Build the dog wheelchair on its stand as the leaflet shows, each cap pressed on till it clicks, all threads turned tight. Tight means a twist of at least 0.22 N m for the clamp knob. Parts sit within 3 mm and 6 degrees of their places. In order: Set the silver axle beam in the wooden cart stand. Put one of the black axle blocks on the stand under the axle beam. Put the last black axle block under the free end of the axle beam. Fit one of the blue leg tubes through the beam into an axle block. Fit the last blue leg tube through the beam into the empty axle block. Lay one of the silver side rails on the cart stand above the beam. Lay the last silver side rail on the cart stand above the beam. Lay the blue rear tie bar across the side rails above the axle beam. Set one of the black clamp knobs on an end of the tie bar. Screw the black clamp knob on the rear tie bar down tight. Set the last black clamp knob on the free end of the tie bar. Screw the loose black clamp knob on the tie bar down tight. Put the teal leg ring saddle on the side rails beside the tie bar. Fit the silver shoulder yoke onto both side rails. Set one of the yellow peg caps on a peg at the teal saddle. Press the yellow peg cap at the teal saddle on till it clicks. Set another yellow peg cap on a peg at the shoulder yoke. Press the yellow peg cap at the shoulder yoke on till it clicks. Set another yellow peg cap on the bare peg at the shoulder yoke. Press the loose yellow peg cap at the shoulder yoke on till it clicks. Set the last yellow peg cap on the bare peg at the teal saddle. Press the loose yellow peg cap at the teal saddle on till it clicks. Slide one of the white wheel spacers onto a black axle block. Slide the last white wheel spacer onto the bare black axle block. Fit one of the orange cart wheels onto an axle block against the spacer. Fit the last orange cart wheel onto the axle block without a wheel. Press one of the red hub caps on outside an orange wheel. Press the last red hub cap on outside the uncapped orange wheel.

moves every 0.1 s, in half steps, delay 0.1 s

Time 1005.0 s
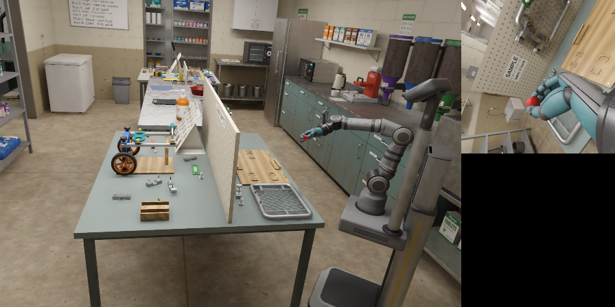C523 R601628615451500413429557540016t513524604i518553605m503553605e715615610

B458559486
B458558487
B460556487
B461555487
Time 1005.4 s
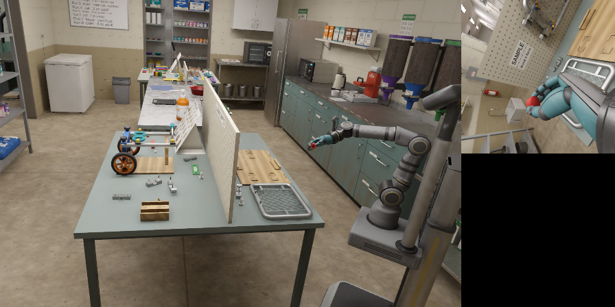C523 R605628589447500415430557543016t513524604i518553605m503553605e718615580

B463552487
B464550488
B466547489
B468545490
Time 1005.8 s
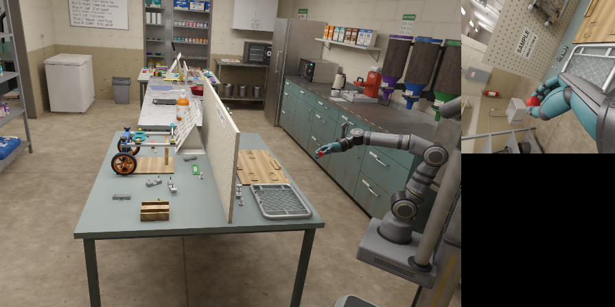C523 R606628570445500417432557545016t513524604i518553605m503553605e719615560

B470542490
Rt503512497i499491497m501496498 B472539491
B475535492
B477532493
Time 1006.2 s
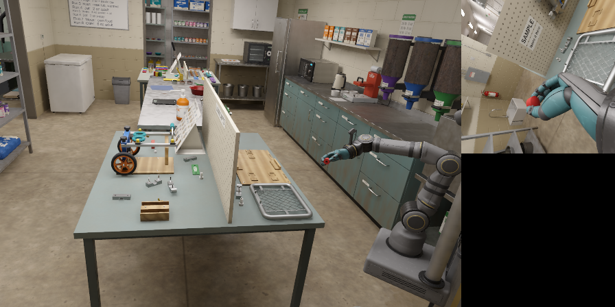C523 R610627552442499419433557548016t514524605i518553605m504552604e719615534

B477530495
B481527494
Rt500512497i499491497m500498499 B485522494
B488517495
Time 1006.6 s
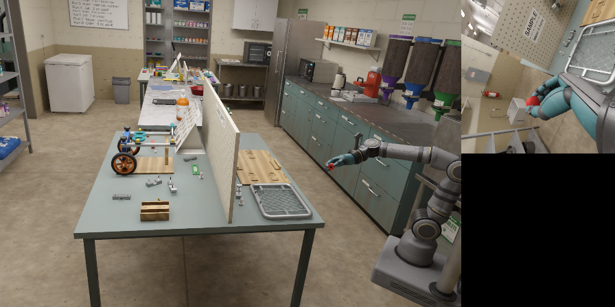C523 R608628539441500419434557548016t514523605i518553605m504552604e718615523

B490513496
Rt500509498i499494498m500499500 B493509497
B496506498
hold
